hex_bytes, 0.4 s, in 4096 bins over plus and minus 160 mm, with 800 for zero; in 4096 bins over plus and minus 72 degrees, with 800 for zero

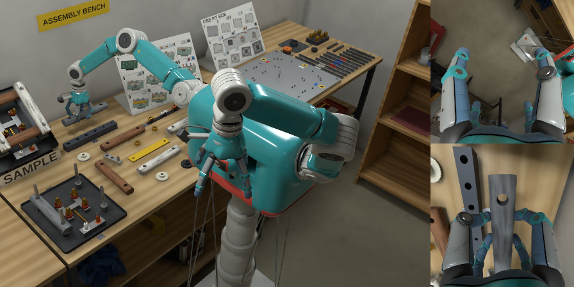R -511 1157 1622, -7 100 -7, -4 7 100, 48, tips 0 -30 122, 31 0 122, 0 31 122, -30 0 122. L 57 664 735, 0 100 0, -72 0 69, 126, tips 0 73 123, 73 0 123, 0 -73 123, -73 0 123. Base. Camera 1240, 4 62 79, 100 -6 0

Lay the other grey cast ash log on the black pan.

7063E65B280B7D8641BD3800800800800800800800800800800800800800800800800800800000800800800800800800800800800800800800800800800
